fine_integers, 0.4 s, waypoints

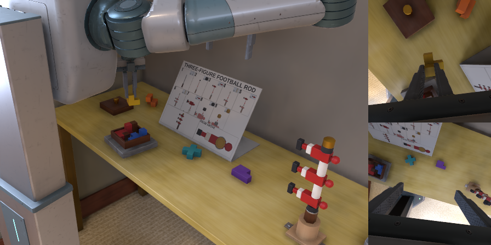R 444 -276 467, 0 0 -100, 0 -100 0, 128. L 530 242 137, 1 0 -100, 83 -55 0, 23. Base. Camera -528 -828 813, 71 52 -48, 60 -80 3
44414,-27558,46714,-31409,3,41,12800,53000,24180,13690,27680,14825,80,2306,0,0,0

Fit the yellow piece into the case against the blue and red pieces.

44404,-27568,46743,-31406,4,28,12800,50387,20627,14995,31336,2287,-1,0,0,-4,-3
